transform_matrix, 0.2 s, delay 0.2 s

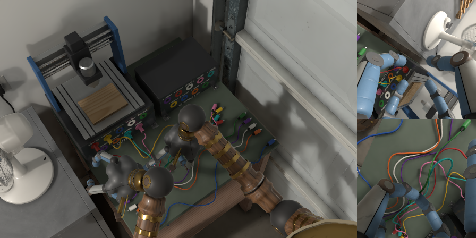R 702 -176 924, 10 12 -99, 97 -21 7, 0, tips 0 -7 164, 129 0 171, 0 8 164, -126 0 173. L 737 87 1061, 67 34 -66, -15 93 33, 62, tips 0 41 179, 41 0 179, 0 -41 179, -41 0 179. Base. Camera 157 167 2301, 42 -27 -87, -58 -81 -3
right matrix: 0.203 0.974 0.103 0.702 0.969 -0.215 0.122 -0.176 0.141 0.075 -0.987 0.924; gripper: 0.000; thumb: 0.000 -0.007 0.164; index: 0.129 0.000 0.171; middle: 0.000 0.008 0.164; ring: -0.126 0.000 0.173
left matrix: -0.727 -0.154 0.669 0.737 0.119 0.931 0.344 0.087 -0.676 0.330 -0.659 1.061; gripper: 0.062; thumb: 0.000 0.041 0.179; index: 0.041 0.000 0.179; middle: 0.000 -0.041 0.179; ring: -0.041 0.000 0.179
base: 0.000 0.000 0.000

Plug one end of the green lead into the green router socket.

right matrix: 0.271 0.903 0.333 0.720 0.859 -0.383 0.339 -0.221 0.434 0.194 -0.880 1.000; thumb: 0.000 0.003 0.157; index: 0.129 0.000 0.172; middle: 0.000 -0.007 0.153; ring: -0.125 0.000 0.173
left matrix: -0.727 -0.154 0.669 0.737 0.120 0.931 0.344 0.087 -0.676 0.330 -0.659 1.061; thumb: 0.000 0.040 0.179
